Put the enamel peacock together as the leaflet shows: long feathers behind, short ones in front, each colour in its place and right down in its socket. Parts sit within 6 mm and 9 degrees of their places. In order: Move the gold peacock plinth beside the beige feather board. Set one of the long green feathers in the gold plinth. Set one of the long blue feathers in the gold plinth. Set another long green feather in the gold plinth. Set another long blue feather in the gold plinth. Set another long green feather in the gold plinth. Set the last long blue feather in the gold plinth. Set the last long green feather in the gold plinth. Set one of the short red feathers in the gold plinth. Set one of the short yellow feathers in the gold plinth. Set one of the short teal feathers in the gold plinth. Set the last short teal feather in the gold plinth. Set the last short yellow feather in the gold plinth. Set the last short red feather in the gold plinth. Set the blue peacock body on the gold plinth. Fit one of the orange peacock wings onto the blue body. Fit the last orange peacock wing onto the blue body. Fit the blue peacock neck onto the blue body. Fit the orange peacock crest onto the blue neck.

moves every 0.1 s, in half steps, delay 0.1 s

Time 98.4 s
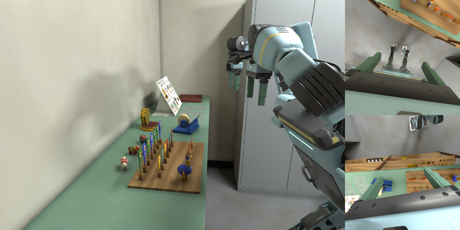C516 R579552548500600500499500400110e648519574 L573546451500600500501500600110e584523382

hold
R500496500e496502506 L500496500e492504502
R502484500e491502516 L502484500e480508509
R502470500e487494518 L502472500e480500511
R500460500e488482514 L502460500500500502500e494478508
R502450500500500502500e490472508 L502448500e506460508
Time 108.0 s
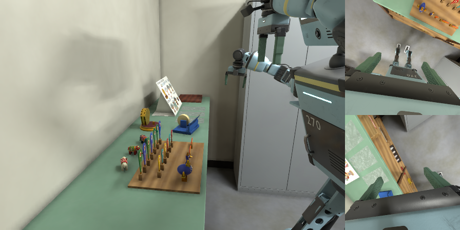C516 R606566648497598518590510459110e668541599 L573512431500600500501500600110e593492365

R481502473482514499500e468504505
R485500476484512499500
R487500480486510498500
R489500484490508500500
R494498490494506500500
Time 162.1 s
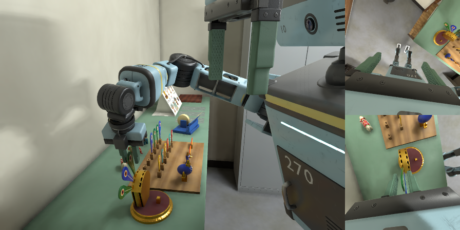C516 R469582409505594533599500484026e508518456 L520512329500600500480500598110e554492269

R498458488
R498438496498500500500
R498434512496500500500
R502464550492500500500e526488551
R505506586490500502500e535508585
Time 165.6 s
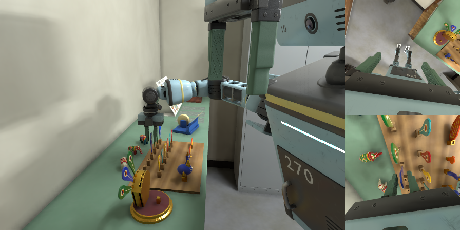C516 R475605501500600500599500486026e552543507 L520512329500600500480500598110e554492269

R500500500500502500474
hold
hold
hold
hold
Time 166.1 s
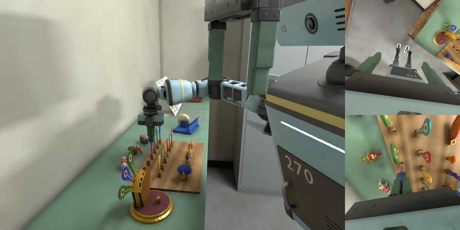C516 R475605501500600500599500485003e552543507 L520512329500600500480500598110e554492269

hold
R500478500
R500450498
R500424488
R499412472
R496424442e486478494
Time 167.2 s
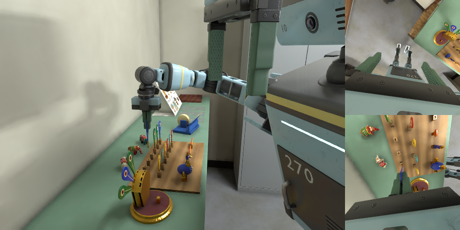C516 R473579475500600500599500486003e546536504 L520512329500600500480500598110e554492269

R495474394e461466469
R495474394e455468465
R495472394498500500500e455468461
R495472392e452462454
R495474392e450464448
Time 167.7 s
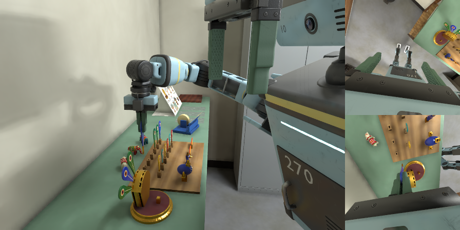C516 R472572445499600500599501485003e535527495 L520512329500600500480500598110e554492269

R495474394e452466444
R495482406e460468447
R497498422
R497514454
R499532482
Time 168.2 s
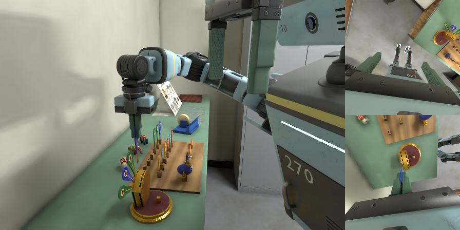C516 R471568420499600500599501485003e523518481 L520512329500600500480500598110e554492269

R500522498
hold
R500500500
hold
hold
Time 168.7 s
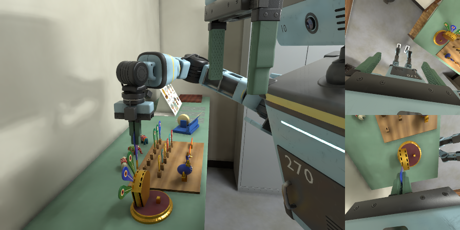C516 R471572419499600499599501485003e521519480 L521512329500600500480500598110e554492269

hold
hold
R500504500
R500506498
R500508498
R498508500
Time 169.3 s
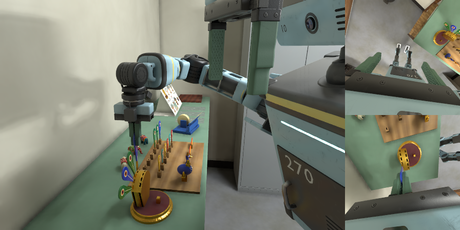C516 R471573419499600499599501485003e521520480 L520512329500600500480500598110e554492269

R498510500
R500510500
R500510500
R500510500
R500510500
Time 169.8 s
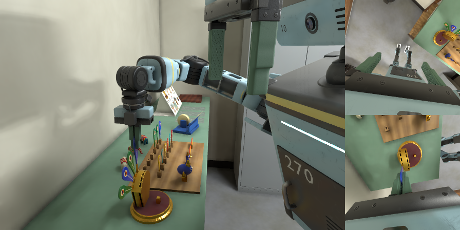C516 R471576419499600499599501485003e521521480 L520512329500600500480500598110e554492269

R500510500
R500510500
R500510498
R500510498
R500510498
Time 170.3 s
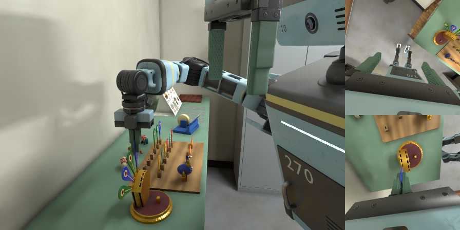C516 R471579419499600500599501485003e520522480 L520512329500600500480500598110e554492269

R500510500
R500510500
R500512500
R500500500
hold
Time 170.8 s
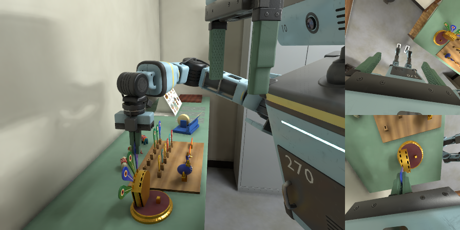C516 R471580419499600500599501485003e520523480 L521512329500600500480500598110e554492269

hold
hold
hold
hold
R500500498500500500523
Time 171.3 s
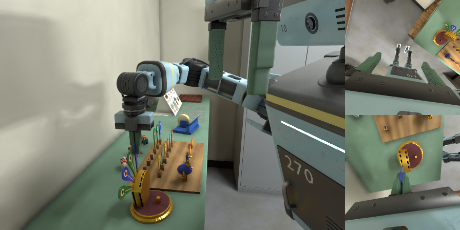C516 R471580419499600499599501485003e520523481 L521512329500600500480500598110e554492269

hold
hold
hold
hold
hold
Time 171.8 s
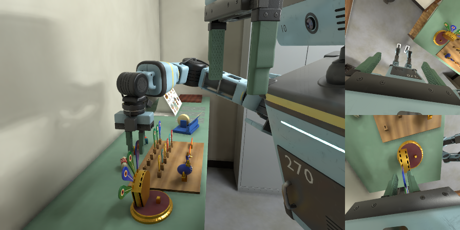C516 R471580419499600499599501485026e520523480 L520512329500600500480500598110e554492269

R500478500
R500456504
R500434514
R503430532
R504462562e533492533
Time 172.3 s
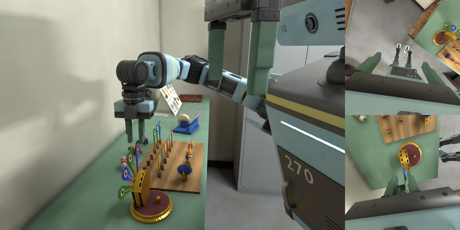C516 R471569421499600499599501485026e521520481 L520512329500600500480500598110e554492269

R507504590
R507524602
R505530602
R505530602
R507530602
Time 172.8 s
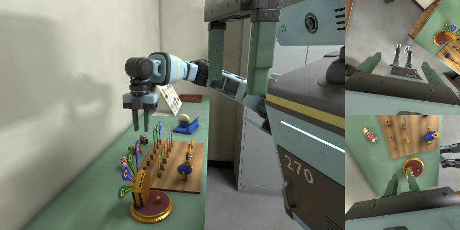C516 R473571446499600499599501485026e532525493 L520512329500600500480500598110e554492269

R507528600
R507528600e545526529
R505528600e541524527
R505530600e537526523
R507532602e535528521
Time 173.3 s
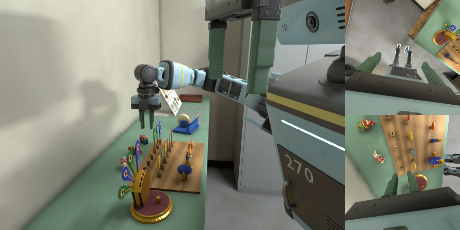C516 R474579474499600499599500485026e545534503 L520512329500600500480500598110e554492269

R507528600e531522517
R507528602e526518513
R505526600
R505528598
R505526592
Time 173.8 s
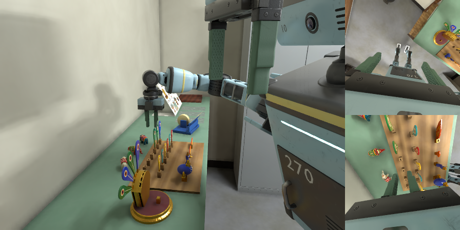C516 R476587502500600499599500485026e553540508 L521512329500600500480500598110e554492269

R504520570
R504514548
R501506522
R500500506
R500500500
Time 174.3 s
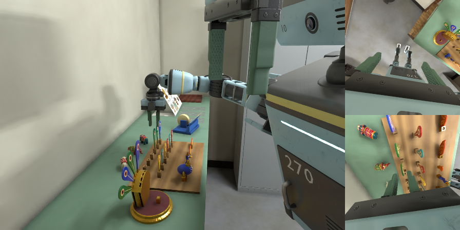C516 R477591516500600499599500485026e554542508 L520512329500600500480500598110e554492269

hold
hold
R500516500
R500534498
R500544498
R500546500
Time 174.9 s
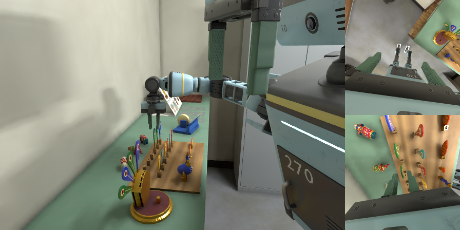C516 R477596516500600499599500485026e554542508 L520512329500600500480500598110e554492269

R500544500
R500536500
R500518500
hold
hold
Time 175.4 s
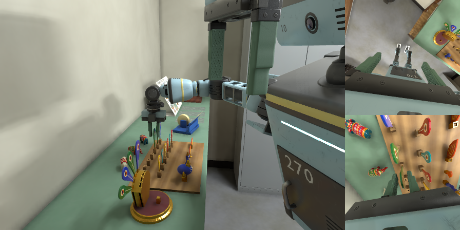C516 R477605516500600499599500485026e554543508 L520512329500600500480500598110e554492269

R500500500500500500474
hold
hold
hold
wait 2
R500478500
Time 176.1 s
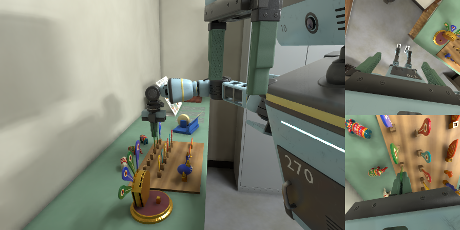C516 R477605516500600499599500485003e554543508 L520512329500600500480500598110e554492269

R500452498
R500428488
R499414474498500500500
R496424444492500500500
R495446414488500500500
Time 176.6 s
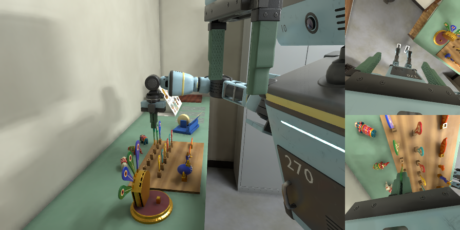C516 R477590513499600499599500485003e555542508 L520512329500600500480500598110e554492269

R495464398486500500500
R495472392486500502500e494488498
R497478392486500502500e490486498
R496476390484500503500e486486494
R495478392484500501500e480488493
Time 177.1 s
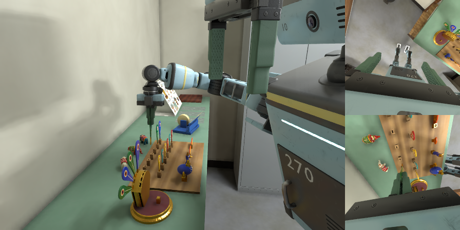C516 R476579486497599488599501485003e553539507 L521512329500600500480500598110e554491269

R492476390484502503500e478484491
R495478392486502502500e474482487
R496476390486500502500e469480485
R494474390484500503500e467480481
R495476394486500502500e469480477
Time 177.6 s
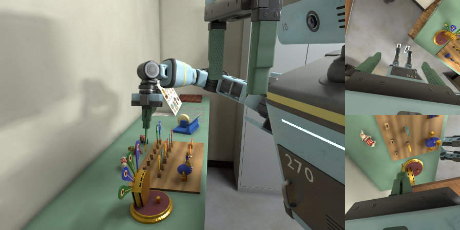C516 R475573456496597475599500484003e546534504 L520512329500600500480500598110e554491269

R495488408488500502500e471482479
R496502424490500500500e477486483
R496516450492500500500
R497526474
R498520490
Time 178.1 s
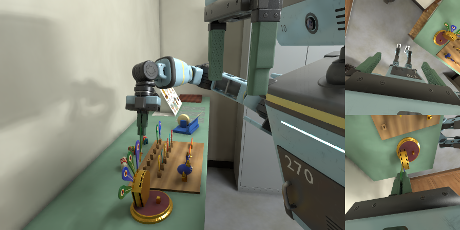C516 R474572434494594465599500484003e539530499 L520512329500600500480500598110e554492269

hold
hold
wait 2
R500502500
R500504500
R500506498
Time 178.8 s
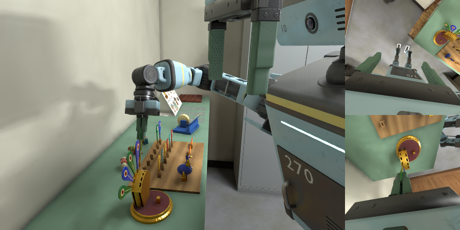C516 R473575432494593465599500484003e538531499 L520512329500600500480500598110e554492269

R500506498
R500508498
R500508496
R500508496
R500510496
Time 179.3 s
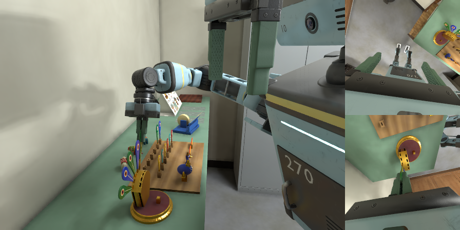C516 R473576432494593465599500484003e538531499 L520512329500600500480500598110e554492269

R500510498
R498510498
R498510496
R500510496
R500510496
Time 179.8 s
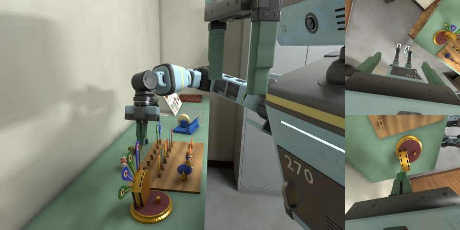C516 R473579431494593465599500484003e537532499 L520512329500600500480500598110e554492269

R500510498
R500510498
R500510496
R498510496
R498510496
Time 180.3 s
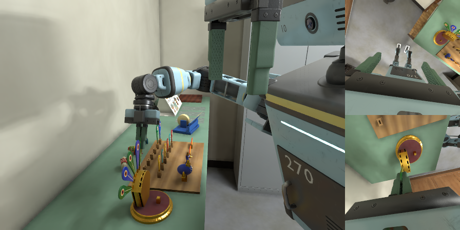C516 R473582430494593465599500484003e537533498 L520512329500600500480500598110e554492269

R500500500
hold
hold
hold
hold
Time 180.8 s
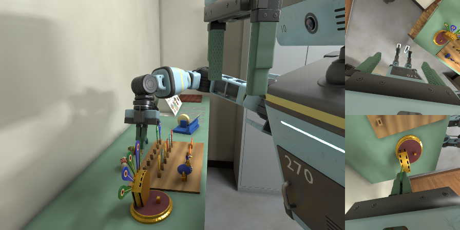C516 R473582430495593465599500484003e537533498 L520512329500600500480500598110e554492269

hold
R500500500500500500523
hold
hold
hold
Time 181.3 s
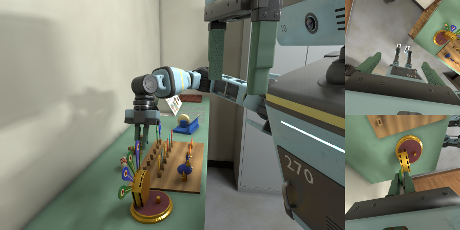C516 R473582430494593465599500484020e537533498 L520512329500600500480500598110e554492269

hold
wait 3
R500480508
R503458518
R505440534502500500500
R508436552504500500500
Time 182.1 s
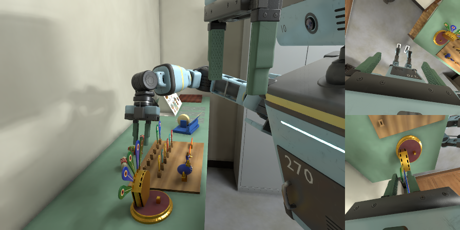C516 R473578432494593465599500484026e538532499 L520512329500600500480500598110e554492269

R508462576506500500500
R507498596510500498500
R507518606514500498500
R507524608514498498500
R507524604514498498500
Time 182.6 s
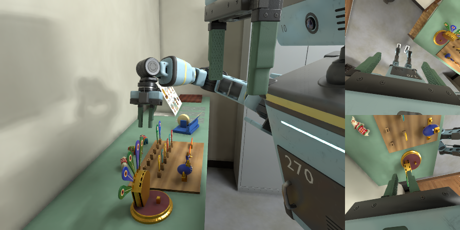C516 R475571454495596472599501484026e546535504 L520512329500600500480500598110e554492269

R507526604514500498500
R507526606514500498500
R507524604514500498500
R507522604514500500500
R507524604516500499500
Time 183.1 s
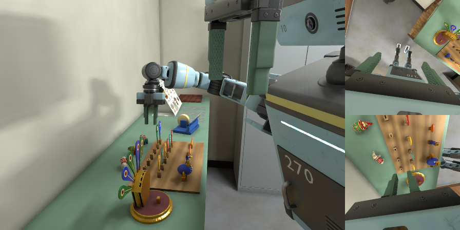C516 R477577483497599484599500485026e553540508 L520512329500600500480500598110e554492269

R507524604516500497500
R507524604514500498500
R507524604514500498500
R507524606514500500500
R505522604514500500500
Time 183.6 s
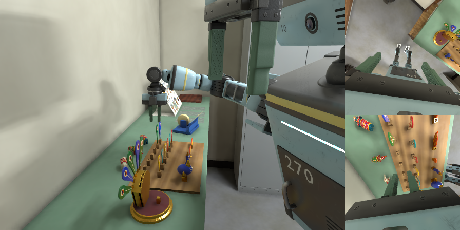C516 R479584512499600496599500485026e556542509 L520512329500600500480500598110e554492269

R505522604514500500500
R505522602516498497500e486492496
R505520596514498500500e482490495
R502514576512500500500e482492495
R502512550508500500500e484494497
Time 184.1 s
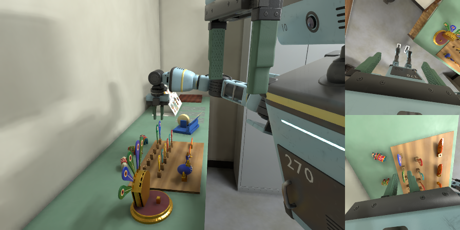C516 R481589540501600508599500486026e553541508 L521512329500600500480500598110e554491269

R499504524
hold
R498500500502500500500
R498500500
hold
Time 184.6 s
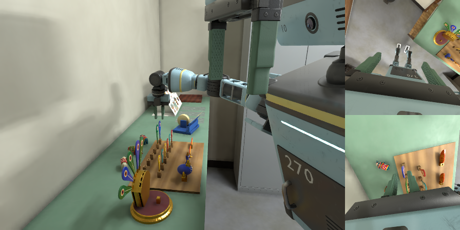C516 R481591547501599512599501486026e551540507 L521512329500600500480500598110e554492269

hold
hold
R502516500
R502534500500502500500
R502546500
R500548500
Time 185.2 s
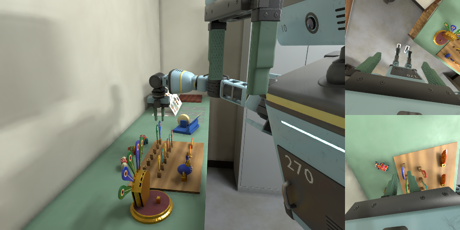C516 R482594547501599512599500486026e551541507 L520512329500600500480500598110e554492269

R500544500
R500534500
R500518500
hold
R500500500
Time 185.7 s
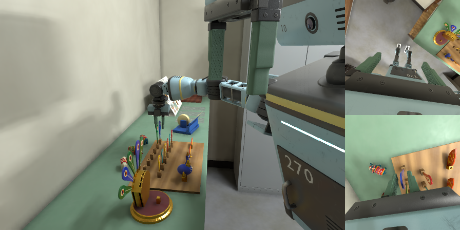C516 R482605547501599512599500485026e551543507 L520512329500600500480500598110e554492269

R500500500500500500474
hold
hold
hold
hold
hold
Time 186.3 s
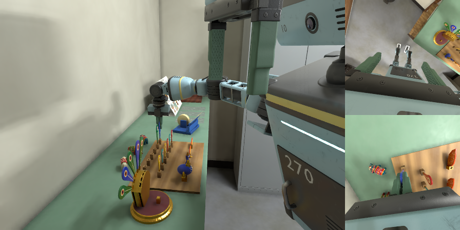C516 R482605547501599512599500485003e551543507 L520512329500600500480500598110e554492269

R500478500
R498452498
R492430490498500502500
R479418479496500502500
R459436455490500500500
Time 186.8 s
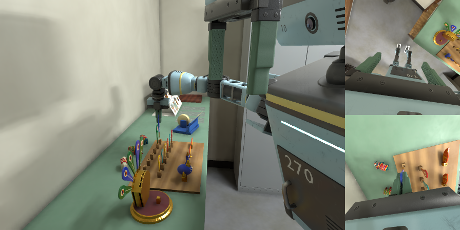C516 R480593545500599511599501485003e551541507 L521512329500600500480500598110e554492269

R440466430486500500500
R433488414484500503500e453476476
R439496408480500505500e461482477
R449494402478500505500
R459494395476500505500
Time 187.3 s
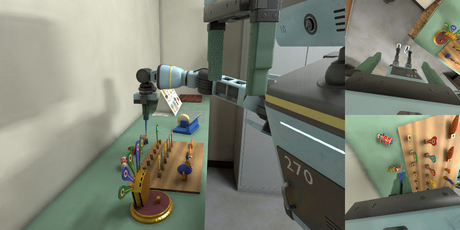C516 R465586524499600496599501485003e540536501 L520512329500600500480500598110e554492269

R471492393476500505500
R478492391476500503500
R488490390476500503500
R496488388476500505500
R508486390476500505500e525502515
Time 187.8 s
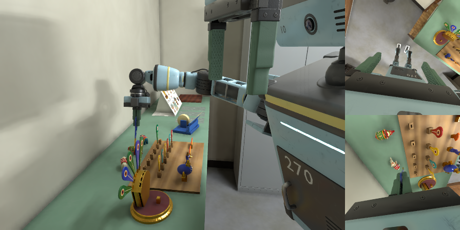C516 R459584494495597475599501485003e538536500 L520512329500600500480500598110e554492269

R518486391476500503500
R529484393476500503500
R537484399478500503500
R547482400480500503500
R553484408480500503500
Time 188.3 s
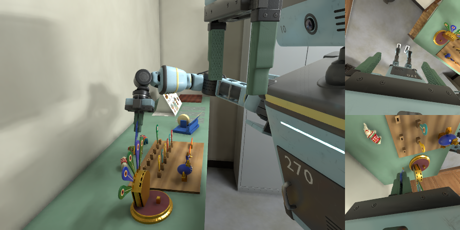C516 R466580464492589456599501485003e545538504 L520512329500600500480500598110e554492269

R547492420484500503500
R538502433488500502500
R520514449492500502500
R505524468
R500518486
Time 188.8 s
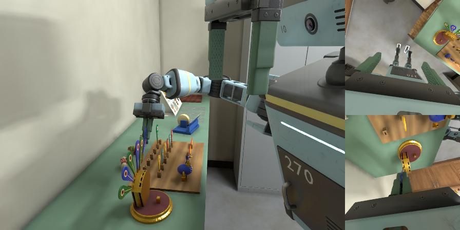C516 R476580446490584446599501484003e552542507 L521512329500600500480500598110e554492269

hold
hold
hold
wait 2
R500500498
R500502496
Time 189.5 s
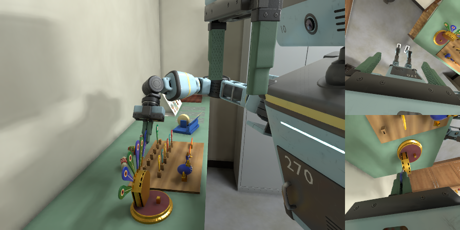C516 R476582445490584446599502484003e551542507 L520512329500600500480500598110e554492269

R500506494
R502506494
R502506496
R500506496
R498508494
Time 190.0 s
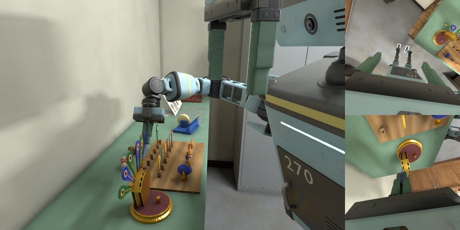C516 R476583443490584446599502484003e551542507 L520512329500600500480500598110e554492269

R498508492
R498508494
R500508494
R500508494500502500500
R498508494
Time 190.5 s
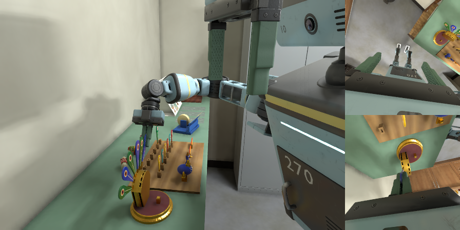C516 R475585442490584446599502484003e550542507 L520512329500600500480500598110e554492269

R498508494e496492500
R498508494
R498508494
R498510494
R498508494
